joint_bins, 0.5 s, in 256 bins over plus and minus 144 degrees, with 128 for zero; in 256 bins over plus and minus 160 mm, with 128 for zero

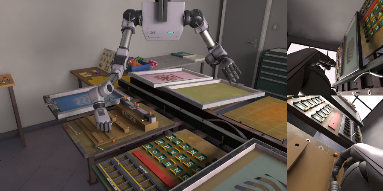R joints 33 8 47 33 -52 -48, 619 -289 22, 0 0 -100, 86 51 0, 4, tips 15 32 108, 22 58 109, 5 44 69, -11 40 61, -27 38 55. L joints -24 35 132 -11 -51 4, 427 413 282, 42 53 -74, -90 36 -26, 96, tips 15 12 123, 26 -105 124, 5 -106 125, -16 -106 122, -40 -102 103. Torso joints 707. Base. Camera 1685 23 668, -93 -9 -36, -9 100 0

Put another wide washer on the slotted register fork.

127 128 133 127 125 131 0 128 128 128 128 128 128 128 128 125 128 129 126 128 129 126 128 128 128 128 128 128 255 128 128 128 128 128 128 128 128 128 128 128 128 128 128 128 128 128 128 128
